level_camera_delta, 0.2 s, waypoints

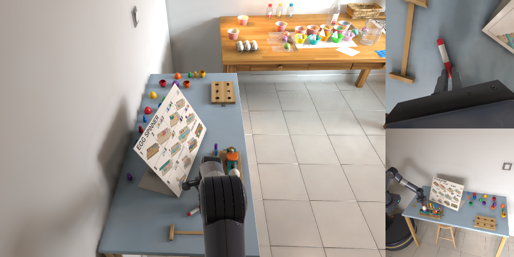R 2 942 531, -12 99 -8, -52 0 85, 12. Base. Camera 957, -3 70 71, 100 5 0

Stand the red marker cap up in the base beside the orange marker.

R500494500502500498488 B500500500
